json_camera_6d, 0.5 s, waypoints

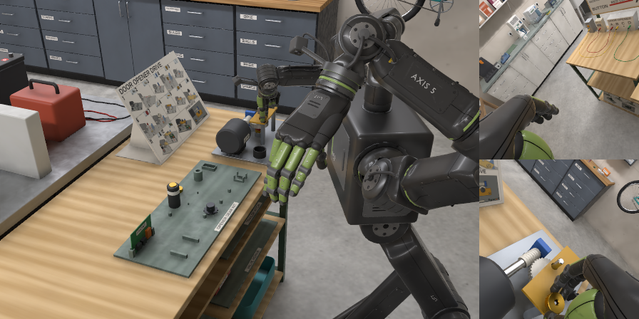R 85 -154 1854, 0 86 51, 11 -51 85, 21, tips 16 29 124, 24 66 125, 6 65 126, -10 42 56, -22 42 51. L 89 26 800, 1 86 50, 74 -35 58, 96, tips 15 12 123, 21 -106 124, 4 -106 125, -13 -107 122, -28 -104 102. Base. Camera 939, -1 -86 -51
{"right": {"position": [0.085, -0.154, 1.854], "rotation": [-0.994, -0.060, 0.091, 0.109, -0.509, 0.854], "gripper": 0.021, "thumb": [0.016, 0.029, 0.124], "index": [0.024, 0.066, 0.125], "middle": [0.006, 0.065, 0.126], "ring": [-0.010, 0.042, 0.056], "little": [-0.022, 0.042, 0.051]}, "left": {"position": [0.089, 0.026, 0.800], "rotation": [-0.676, -0.366, 0.640, 0.737, -0.348, 0.579], "gripper": 0.096, "thumb": [0.015, 0.012, 0.123], "index": [0.021, -0.106, 0.124], "middle": [0.004, -0.106, 0.125], "ring": [-0.013, -0.107, 0.122], "little": [-0.028, -0.104, 0.102]}, "base": [0.000, 0.000, 0.000]}

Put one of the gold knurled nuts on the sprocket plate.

{"right": {"position": [0.084, -0.154, 1.853], "rotation": [-0.877, 0.237, -0.418, -0.480, -0.447, 0.755], "gripper": 0.033, "thumb": [0.016, 0.023, 0.124], "index": [0.024, 0.071, 0.125], "middle": [0.006, 0.072, 0.125], "ring": [-0.010, 0.041, 0.060], "little": [-0.022, 0.041, 0.055]}, "left": {"position": [0.090, 0.025, 0.800], "rotation": [-0.675, -0.365, 0.641, 0.737, -0.349, 0.578], "gripper": 0.096, "thumb": [0.015, 0.012, 0.123], "index": [0.021, -0.106, 0.124], "middle": [0.004, -0.106, 0.125], "ring": [-0.013, -0.107, 0.122], "little": [-0.028, -0.104, 0.102]}, "base": [0.000, 0.000, 0.000]}
